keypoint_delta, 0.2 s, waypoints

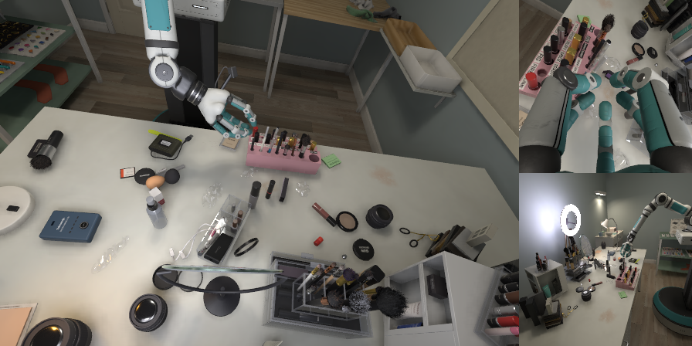R 34 480 521, 86 50 -10, -31 35 -88, 29, tips 0 -22 147, 22 -7 147, 13 18 147, -13 18 146, -21 -7 147. Base. Camera 661, 12 80 59, 99 -14 0

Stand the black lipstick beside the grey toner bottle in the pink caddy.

R498482491478538509492506490i500500500m500500500r500500500l500500500 B500500500
